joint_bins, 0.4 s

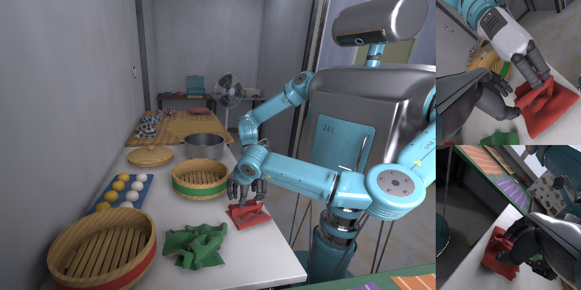R joints 41 42 -55 119 62 -64 -16, 382 -92 849, 0 0 -100, 26 97 0, 39, tips 16 20 125, 21 74 126, 4 74 125. L joints 64 6 -69 71 77 -64 -42, 469 -80 849, 0 0 -100, 9 100 0, 38, tips 15 -20 125, 21 -73 125, 4 -73 125. Torso joints 304. Base. Camera 793 428 1274, -41 -84 -36, -90 42 3

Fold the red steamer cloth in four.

131 135 136 138 128 122 145 104 128 128 128 128 128 128 128 128 128 132 141 134 142 122 127 153 102 128 128 128 128 128 128 128 128 128 128 128 128 128
